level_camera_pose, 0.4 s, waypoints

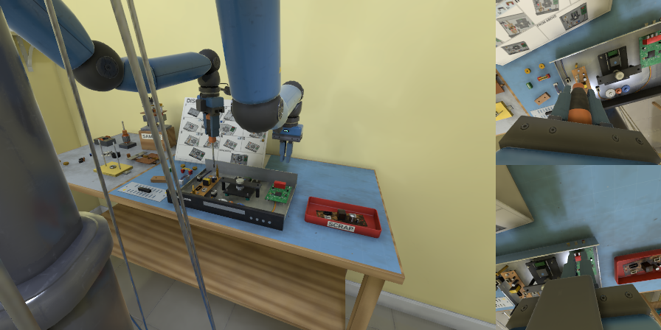R 137 322 741, 0 100 0, 93 0 -37, 11. L -124 236 770, 0 100 0, 65 0 -76, 29. Base. Camera 436, 0 43 90, 100 -1 0
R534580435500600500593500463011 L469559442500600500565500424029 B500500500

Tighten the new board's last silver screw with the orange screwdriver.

L469566442500600500564500424000
